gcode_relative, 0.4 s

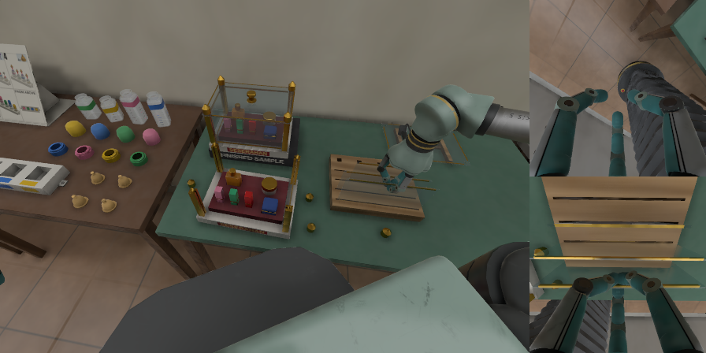R 324 -477 130, 0 0 -100, -85 -52 0, 0, tips 0 -5 145, 5 3 145, -8 6 145. L 299 344 272, 0 0 -100, 67 -74 0, 34, tips 0 25 146, 21 -13 147, -22 -13 147. Base. Camera 93 -26 636, 58 -21 -79, -34 -94 0

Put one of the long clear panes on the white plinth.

T1 G91 G1 X0.0 Y0.1 Z22.3 A0.0 B0.0 C0.0 S45.7
